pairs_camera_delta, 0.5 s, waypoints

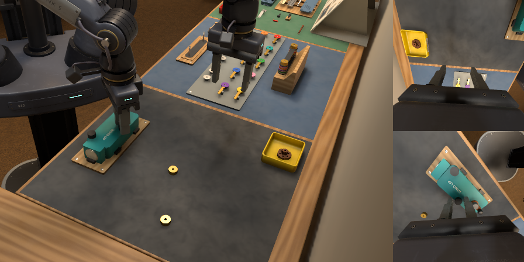R -164 -16 904, -6 75 65, -44 -61 66, 27. L 76 -113 924, -6 76 65, -91 -32 28, 60. Base. Camera 643, 7 -76 -65

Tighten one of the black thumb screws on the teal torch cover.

R: position x=+0 y=+0 z=+0 rotation rx=+4.2 ry=-50.7 rz=-44.1 | L: position x=+0 y=+0 z=+0 rotation rx=+0.0 ry=+0.0 rz=-0.1 | base forward=+0 left=+0 turn_left=+0.0
